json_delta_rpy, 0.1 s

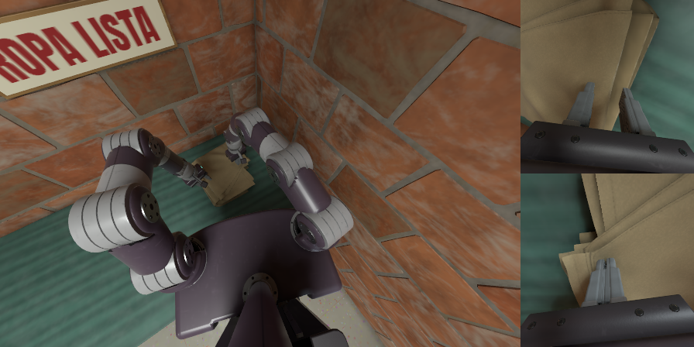R 519 -14 834, 1 1 -100, -46 89 0, 2. L 427 164 865, 12 -22 -97, -45 86 -25, 38. Base. Camera 5 -14 1653, 45 -11 -89, -24 -97 0

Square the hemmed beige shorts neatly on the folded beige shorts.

{"right": {"position": {"x": 0.0, "y": -0.4, "z": -0.4}, "grip": 0.06}, "left": {"position": {"x": -1.1, "y": -2.0, "z": -4.0}, "rotation": {"roll": 0.2, "pitch": 0.2, "yaw": 0.0}}}
